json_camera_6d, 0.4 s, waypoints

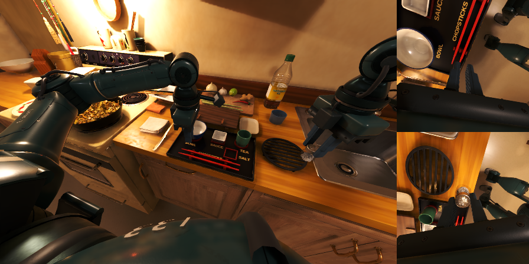R 300 40 344, 0 74 68, 8 67 -74, 28. L -30 16 437, 0 73 68, -21 66 -72, 13. Base. Head 20 42. Camera 422, 0 -74 -67
{"right": {"position": [0.300, 0.040, 0.344], "rotation": [0.997, -0.057, 0.060, 0.083, 0.673, -0.735], "gripper": 0.028}, "left": {"position": [-0.030, 0.016, 0.437], "rotation": [0.979, 0.139, -0.152, -0.206, 0.664, -0.719], "gripper": 0.013}, "base": [0.000, 0.000, 0.000], "head": [0.350, 0.735]}

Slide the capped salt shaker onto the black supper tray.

{"right": {"position": [0.234, 0.026, 0.384], "rotation": [0.996, -0.057, 0.072, 0.091, 0.673, -0.734], "gripper": 0.019}, "left": {"position": [-0.111, -0.021, 0.450], "rotation": [1.000, 0.017, -0.013, -0.021, 0.671, -0.741], "gripper": 0.013}, "base": [0.000, 0.000, 0.000], "head": [0.350, 0.734]}
